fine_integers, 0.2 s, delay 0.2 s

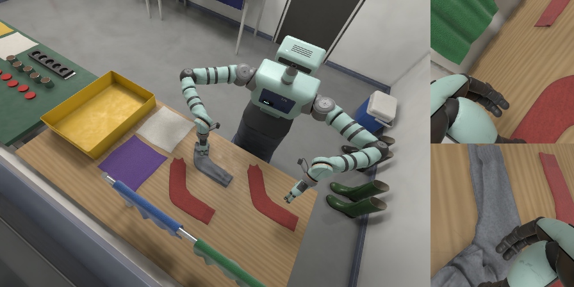R 503 -244 870, -33 -19 -92, 82 44 -38, 41, tips 13 13 104, 17 66 105, 3 66 105. L 565 245 952, 0 0 -100, -97 26 0, 40, tips 13 -13 104, 18 -66 106, 3 -66 106. Base. Camera 1013 -14 1832, -50 -16 -85, -46 88 10
50255,-24448,87031,-14915,-24951,4999,4063,1275,1291,10448,1748,6586,10501,328,6642,10507,56485,24523,95175,-19156,24900,-13,4044,1272,-1295,10429,1789,-6601,10551,328,-6598,10551,0,0,0

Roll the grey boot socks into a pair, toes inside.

49622,-24723,88325,-15591,-26075,2602,4813,1258,887,10450,1749,6972,10502,327,6976,10507,56484,24528,95173,-19157,24895,-4,4049,1243,-1244,10469,1792,-6543,10503,326,-6592,10505,-4,18,0
